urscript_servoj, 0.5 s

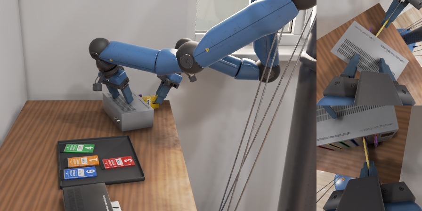R joints 11 -19 128 14 -84 -29, 400 -221 44, 44 16 -88, 34 -94 0, 6. L joints -28 45 48 27 -100 -102, 537 -142 87, -32 -33 -89, -72 69 0, 60. Torso joints 664. Camera 524 1318 660, -7 -92 -38, -100 7 3
servoj([0.1876, -0.3337, 2.2296, 0.2444, -1.4738, -0.5070]) # right
rq_move(238) # right
servoj([-0.4909, 0.7938, 0.8369, 0.4687, -1.7526, -1.7865]) # left
rq_move(92) # left
set_torso([0.664])

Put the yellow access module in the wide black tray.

servoj([0.2481, -0.4019, 2.3874, 0.3519, -1.6500, -0.4757]) # right
rq_move(255) # right
servoj([-0.4920, 0.7993, 0.7684, 0.4594, -1.6969, -1.8122]) # left
set_torso([0.663])
